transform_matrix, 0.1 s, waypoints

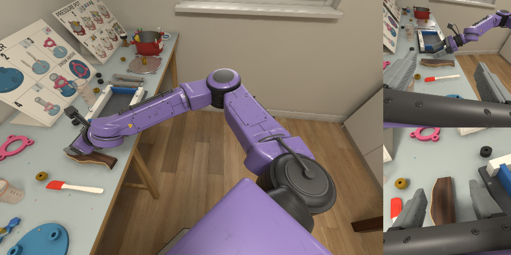R 595 49 81, 69 47 -56, 56 -83 1, 69. L 411 342 294, 41 -89 -20, -91 -41 -2, 94. Base. Head -40 52. Camera 108 -48 545, 48 -40 -78, -64 -77 0
right matrix: 0.457 0.562 0.689 0.595 0.316 -0.827 0.465 0.049 0.831 0.005 -0.556 0.081; gripper: 0.069
left matrix: 0.066 -0.910 0.409 0.411 -0.191 -0.414 -0.890 0.342 0.979 -0.019 -0.201 0.294; gripper: 0.094
base: 0.000 0.000 0.000
head: -0.699 0.900

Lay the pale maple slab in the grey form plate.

right matrix: 0.462 0.548 0.698 0.583 0.304 -0.837 0.456 0.064 0.833 0.002 -0.553 0.054
left matrix: 0.066 -0.910 0.409 0.411 -0.191 -0.414 -0.890 0.341 0.979 -0.019 -0.202 0.294
head: -0.696 0.900
